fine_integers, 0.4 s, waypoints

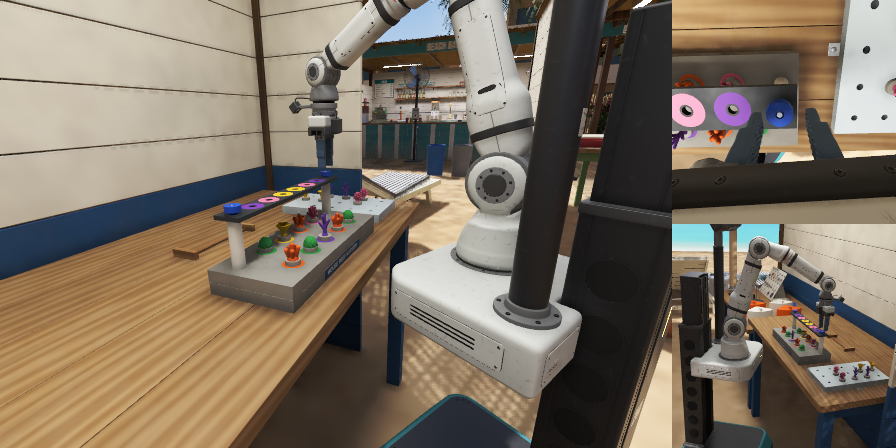R 495 111 192, 0 0 -100, 55 -83 0, 42. Base. Camera -263 633 314, 77 -56 -31, -59 -80 -2
49477,11058,19250,-30067,-9063,-56,4182,0,0,0

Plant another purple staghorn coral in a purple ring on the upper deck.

54354,5363,20624,-27620,-14907,-79,4182,-25,2,4
